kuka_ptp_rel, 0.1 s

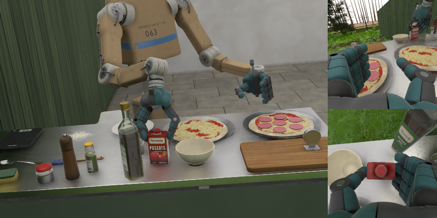R joints 31 33 78 9 -90 140, 641 -527 119, 32 -39 -86, -78 -62 0, 67, tips 0 -51 180, 43 42 184, 14 42 184, -14 42 184, -43 42 184. L joints 24 10 62 99 -57 -10, 667 56 120, 51 -86 -7, -86 -50 -13, 77, tips 0 54 180, 43 -49 184, 14 -49 184, -14 -49 184, -43 -49 184. Torso joints 669. Camera 1755 -1454 741, -71 62 -34, 68 73 -10

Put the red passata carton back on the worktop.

R: PTP_REL {A1 -0.14, A2 -0.06, A3 -0.09, A4 -0.05, A5 0.23, A6 0.02}
R: GRIP(52.2)
L: GRIP(77.3)
